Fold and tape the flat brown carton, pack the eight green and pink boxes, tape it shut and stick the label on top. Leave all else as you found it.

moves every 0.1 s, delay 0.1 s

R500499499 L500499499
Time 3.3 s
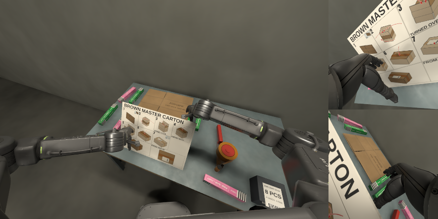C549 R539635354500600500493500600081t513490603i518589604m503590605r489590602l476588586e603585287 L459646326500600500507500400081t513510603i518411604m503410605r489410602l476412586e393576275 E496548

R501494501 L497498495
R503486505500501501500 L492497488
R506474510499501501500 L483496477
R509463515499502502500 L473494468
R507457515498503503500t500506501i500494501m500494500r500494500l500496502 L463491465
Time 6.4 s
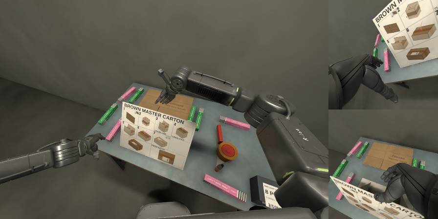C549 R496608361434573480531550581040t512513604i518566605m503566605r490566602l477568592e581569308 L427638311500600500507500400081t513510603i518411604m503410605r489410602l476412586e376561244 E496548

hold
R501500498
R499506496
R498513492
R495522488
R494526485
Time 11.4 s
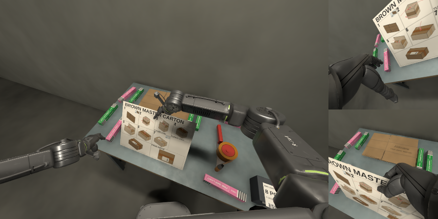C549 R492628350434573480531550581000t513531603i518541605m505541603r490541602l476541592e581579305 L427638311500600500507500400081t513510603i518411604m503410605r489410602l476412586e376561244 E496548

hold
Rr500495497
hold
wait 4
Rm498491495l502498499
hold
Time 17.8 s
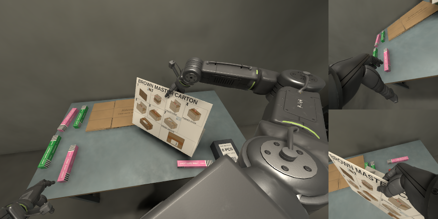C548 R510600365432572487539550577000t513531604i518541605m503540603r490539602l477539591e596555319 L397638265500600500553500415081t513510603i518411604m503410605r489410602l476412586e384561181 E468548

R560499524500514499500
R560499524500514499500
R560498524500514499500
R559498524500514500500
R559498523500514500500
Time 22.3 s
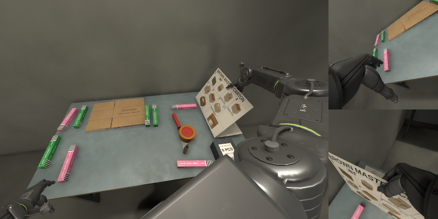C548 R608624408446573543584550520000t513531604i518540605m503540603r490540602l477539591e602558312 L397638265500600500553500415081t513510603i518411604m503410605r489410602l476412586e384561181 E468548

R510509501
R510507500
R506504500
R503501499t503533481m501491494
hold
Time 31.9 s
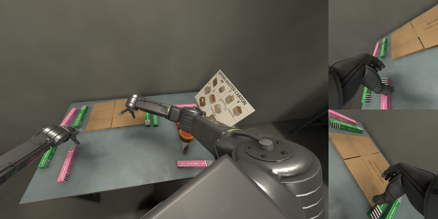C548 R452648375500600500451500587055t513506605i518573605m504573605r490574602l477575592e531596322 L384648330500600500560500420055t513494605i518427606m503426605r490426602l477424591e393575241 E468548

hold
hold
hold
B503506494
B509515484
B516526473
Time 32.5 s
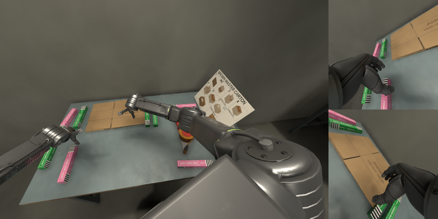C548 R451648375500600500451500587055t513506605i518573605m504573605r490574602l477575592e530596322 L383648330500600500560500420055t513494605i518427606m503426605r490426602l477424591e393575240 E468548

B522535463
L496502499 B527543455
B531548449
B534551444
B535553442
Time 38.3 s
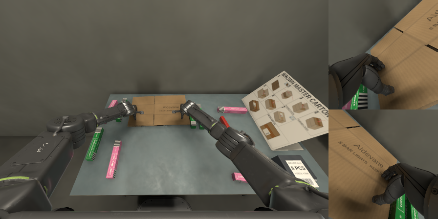C550 R534668381500600500504500600055t513506605i518573605m504573605r490574602l477575592e564599293 L453668379500600500510500400055t513494605i518427606m503426605r490426602l477424591e425586297 E500550

hold
R500501499 L501501499
R500503499 L501503499
R500504498 L500505498
R501505498 L500505498
R501499498 L500498499
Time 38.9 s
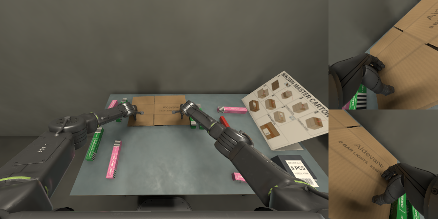C550 R534669382500600501504499600055t513506605i518573605m504573605r490574602l477575592e563599294 L453669379500600500510500400055t513494605i518427606m503426605r490426602l477424591e426586297 E500550

Lm500501500
Rm499500500
L501498499
Rm499500501
hold
R501500498 L501500498
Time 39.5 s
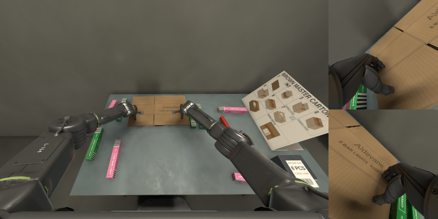C550 R534669382500600500504500600055t513506605i518573605m503573605r490574602l477575592e563599293 L453669379500600500510500400055t513494605i518427606m503427605r490426602l477424591e426586297 E500550

R501502498 L501502497
R501504496499499500500 L501504496
R501504493 L500504494
R500504491m501500500 L499503492t500501500i500500499
R499504490m501498500 L498503490t500496500i500503500m500502500
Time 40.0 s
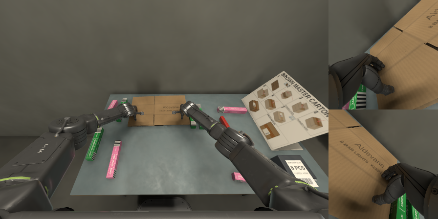C550 R534669381500600501503499600056t513506605i518573605m503576605r490574602l477575592e563599294 L453670379500600500510500400055t513493605i517426605m503426605r490426602l477424591e426587298 E500550

R498504489m501495500 L498502490t500490499i500506500m500504500
Rt500497500 Li500506500
Rt500496500m500494500 Lt499498500i500503500m500502500
Rt500495500m500494501 Lt499503500i500501500
Rm500494501 Lt499505500m500499500
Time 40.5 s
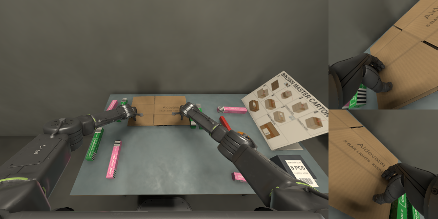C550 R533669379500600500503500600053t513508604i518573605m503575605r490574602l477575592e566601292 L453669376500600500510500400043t513485604i517429605m503428605r490426602l477424591e423587296 E500550

Rt500495500 Lt499506500i500499500
Rt500498500m500494501 Lt500506500 B498500500
Rt500501500 B489500500
Rt500503500i500498500m500497500 Li500499500 B474499500
Rt500510500i500495500m500494500 Lt500503500 B459499500
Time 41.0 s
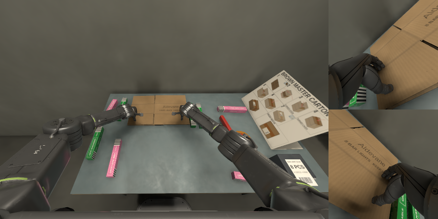C550 R533669379500600501503499600058t513505605i518573605m503579605r490574602l477575592e566600291 L453670376500600500510500400051t513490604i518426605m504426605r490426602l477424591e423586296 E500550

Rt501516499i499491500m500490500 B449499500
Rt501512499i499493500 B445499500
Rt501502500i500498500m500496500 B448498501
R500504500t500490501i500501500r500496500l500499500 B456498501
Rt499486501i500505500m500503500r500499500 Lt499502500 B469499500
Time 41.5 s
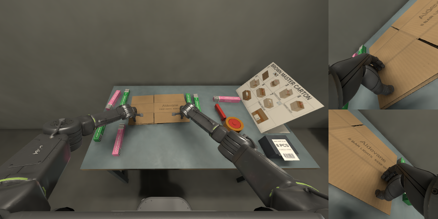C550 R534669379500600501503499600037t513519604i517568605m503570605r490573602l477575592e566601295 L452669377500600501510501400053t513492604i518427605m503426605r490426602l477424591e423587300 E500550

Rt499486500i500506500m500504500r500501500l500501500 B485500500
Rt499488500i501505500
Rt500491499i501503500
Rt500498500i501504500 Li500499501
Rt500502500 Li500496501m500499501
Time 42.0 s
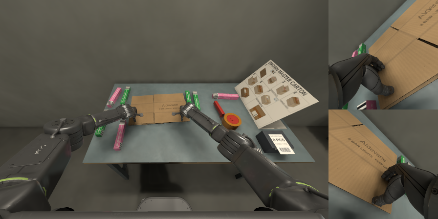C550 R533669379500600501503499600056t512503604i517569605m503572605r490574602l477575592e566601292 L452670377500600500510500400052t512494604i517431605m503428605r490426602l477424591e423587296 E500550

Ri501508500m500502501
Li501494500m500499500
Ri501507500
Rm501502501 Li501494500
Rt501502500 Li501494500
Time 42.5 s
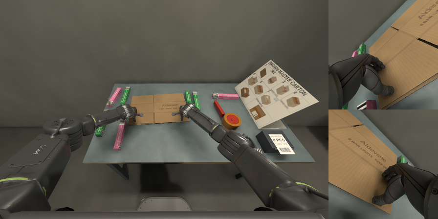C550 R533669379500600501503499600058t512504604i518577605m503572605r490574602l477575592e566601292 L452670377500600501510501400054t512494604i517429606m503427605r490426602l477424591e423587297 E500550

Ri500500501
Rt500503500i500499500
Ri500498500m501504502 Li501495499
R500500499500500500500t500501500i500497500 L500500499500500500500
R501501494 L501501494
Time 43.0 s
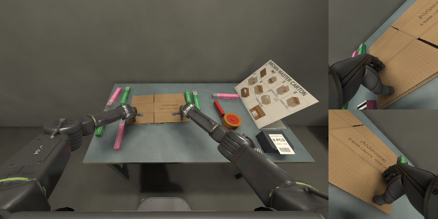C550 R533669379500600501504499600056t513506604i518576605m504572605r490574602l477575592e566601292 L452670377500600501510501400055t512494604i518426605m503427605r490426602l477424591e423587297 E500550

R501501487i499498500m500505501 L501502488i500499500
R501502477t500499500 L501502479i499503500
R502502469i500499500 L501501471t500501501
R502502464i500499500m499495500 L502501466i500503501
R502502462m499493500 L502500464m500503500
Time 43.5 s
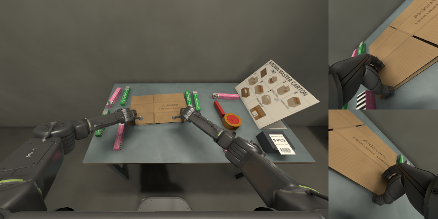C550 R534669371500600502504498600059t513506604i518574605m504581606r490574602l477575592e572604287 L453670369500600501510501400057t512495605i518426605m503425605r490426602l477424591e418587293 E500550

R502502462m500492500 L502500464i500501500
R502502462m500493500 L502500464i500503500e481499487
R501502462m500494500 L502500464
R502502461m500495500e520505480 L502500464i500503500m500499500
R502500462m500499500 L502500464m500499500
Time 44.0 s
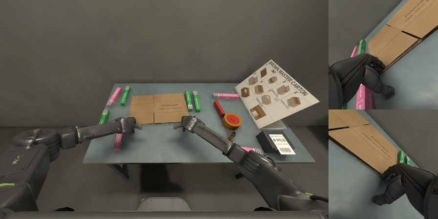C550 R535669355500600501504499600054t513505604i518573605m503572606r490574602l477575592e583609276 L454670354500600501510501400056t512495605i518426605m503428605r490426602l477424591e408588286 E500550

R502499463m500502500 L502500464i500501500
R502499463 L502499464i500499500
R502500463 L501500464
R502500463 L502500465e489500488
R502500464 L502500465
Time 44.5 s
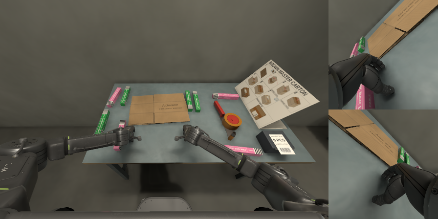C550 R536669339500600501504499600055t513505604i518573605m503573605r490574602l477575592e591611267 L454670338500600501510501400056t512495605i518427605m503427605r490426602l477424591e401589279 E500550

R501500464 L502499466
R502500465 L502500467
R501500468e511499485 L502500470
R502500475 L502500475
R501500485 L501499485
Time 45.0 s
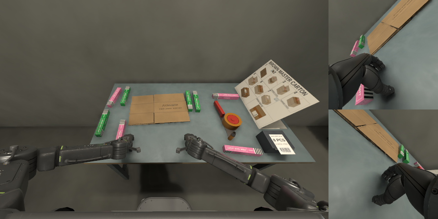C550 R536669325500600501504499600055t513505604i518573605m503573605r490574602l477575592e596612258 L455670324500600501510501400056t512495605i518427605m503427605r490426602l477424591e397589274 E500550

L500500493
L500500498
R500500499
hold
hold
R499495507 L500495506
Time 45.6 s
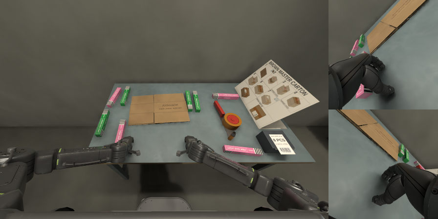C550 R536669322500600501504499600055t513505604i518573605m503573605r490574602l477575592e598611256 L455670322500600501510501400056t512495605i518427605m503427605r490426602l477424591e396589272 E500550

R499489517 L499490516
R498484532 L498485530
R498483545 L498483542e507488519
R498488554500499500500 L498486551500499500500e513490524
R498493560 L498492556500498500500e519493527
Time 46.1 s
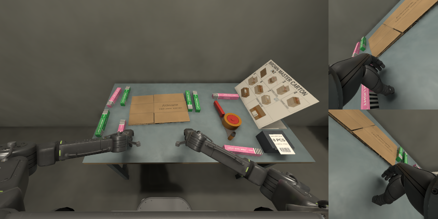C550 R535665334500600500503500600055t513505604i518573605m503573605r490574602l477575592e595611262 L455665333500600500510500400056t512495605i518427605m503427605r490426602l477424591e397587276 E500550

R498498562500498500500 L499496559500498500500
R499499562500498500500 L499498559500498500500
R499500562 L499499560500498500500
R499500562501498500500 L499499559501498500500
R498500561 L499499556501498500500e538499527
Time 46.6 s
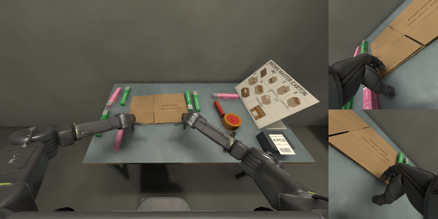C550 R535664361500600499501501600055t513505604i518573605m503573605r490574602l477575592e584607278 L454665359500600499513499401056t512495605i518427605m503427605r490426602l477424591e407585287 E500550

R499500558501498500500 L499500550501498500500e540499525
R499502549 L499504539
R499505537 L499509528501499501500
R499509524 L499511516
R500512513 L500512508
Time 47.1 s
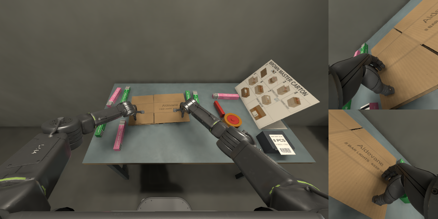C550 R534666383500600499499501600055t513505604i518573605m503573605r490574602l477575592e565598293 L453667378500600499515499401056t512495605i518427605m503427605r490426602l477424591e423586296 E500550

R500513506 L500511502
R501511500e466485509 L500510500
Rm500501500e478490505 L500507498
R501506496 Lt500499499
Rm500502500e495500500
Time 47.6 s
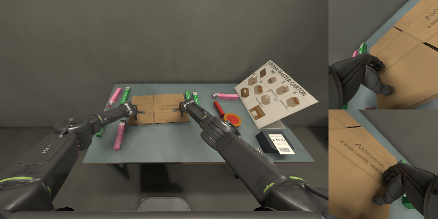C550 R534669388500600501499499600054t513506604i517573605m503572605r490574602l477575592e550591300 L453670381500600500515500401055t513494605i518427605m503427605r490426602l477424591e429589299 E500550

Rm500502501
hold
Ri501501500
Rm501503501
R502506495t500500501 L500505497
R501505492m500504501 L500505495t501499501m500500501
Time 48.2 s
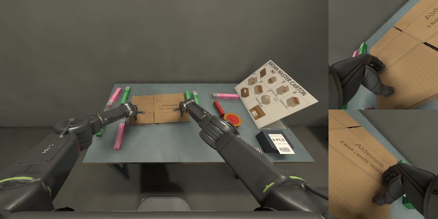C550 R534669389500600501499499600054t513505604i517573605m503572605r490574602l477575592e548590301 L453670381500600501515501401056t512495604i518427605m503427605r490426602l477424591e429589299 E500550

R501505488m500504501 L500505491
R501506484 L500504487
R502506480t500496500 L500505483
R502506476t500493500m500497501 L500505479t500504500m500503500
R502506472499501500500m500496501e530515484 L500505476499501500500t500505500m500504500
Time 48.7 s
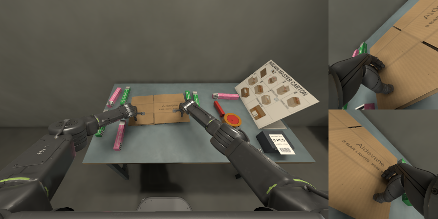C550 R534669384500600501499499600053t513510605i518573605m503578605r490574602l477575592e560597296 L453670377500600501515501401052t513490605i518427605m503424606r490426602l477424591e425588296 E500550

R502506470t499492499m501495500 L501505473t500506500m500504500
R502506467m501493500 L501505470t500506500m500504500e480500489
R502506464499501500500m500492500 L501505467t499507500m500504500
R501505461m500491500 L500505465499501500500m500504500
R501505460498501500500t500499500m500491501 L500505464t499507499
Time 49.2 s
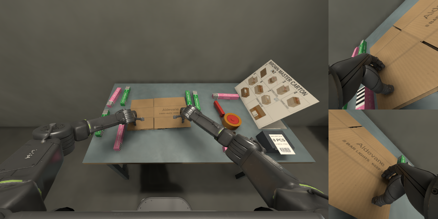C550 R534669373500600501500499600061t512503604i518573605m504578605r490574602l477575592e574603288 L454670367500600500514500401052t513492605i518427605m503427605r490426602l477424591e416588292 E500550

R501505460498501500500m500491501 L500505464499501500500
R501505460t500501500 L501505464499501500500t500504499
R502506460498501500500t500503500 L501505463499501500500t500501500
R502506460m501492500 L501504463t500497500i499502500e485500486
R502506459498501500500t500503500 L500504463498501500500e486499488
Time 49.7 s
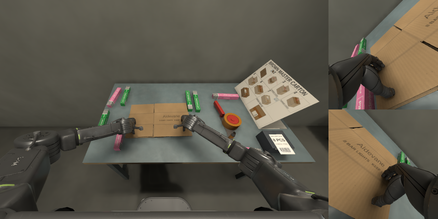C550 R535669357500600502501498600059t512503604i518574605m503574605r490574602l477575592e584608278 L454670353500600501513501401060t512498604i518425605m503427605r490426602l477424591e407589285 E500550

R501506459t500503500e517504480 L500504464498502500500t500497500
R502506461498501500500m500494500 L501504465t500498501m500502500
R501505463498501500500t500499501 L501504466i500503500
R501505467m500496500 L500505470
R501506471498501500500m500497500 L500505474499501500500i501501500m500501500
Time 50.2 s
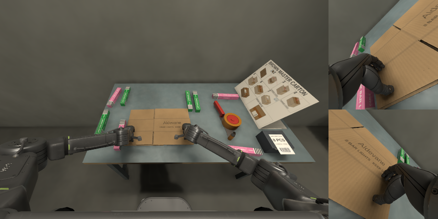C550 R535669342500600502503498600051t513509604i518574605m504570605r490574602l477575592e591610269 L454670338500600501511500401051t513491604i517427605m503428605r490426602l477424591e401589279 E500550

R501506477t499494500m499499500 L500505479t500506500
R501506482499501500500t499492500m499500500 L500505484t499507500m500499500
R501506488t499490500m499501501 L500505489t499509500i500500501
Rt500490500i499499500m500502501 Lt499509500
Rt500489499m500502500 Lt499509500
